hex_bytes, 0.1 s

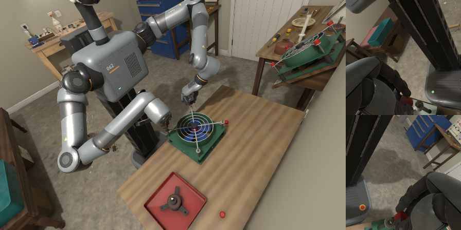R -156 582 490, 1 100 -1, -8 1 100, 10, tips 17 33 123, 25 60 124, 6 60 124, -14 42 57. L -19 580 630, 0 100 -1, 100 0 6, 10, tips 16 -34 124, 25 -61 125, 6 -60 124, -14 -43 56. Base. Camera 731, -15 72 68, 98 20 0

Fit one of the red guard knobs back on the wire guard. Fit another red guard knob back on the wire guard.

800800800800800800FFF8008008008008008008008008008008008008008008007F4806809FFF800800800800800800800800800800800800800800800
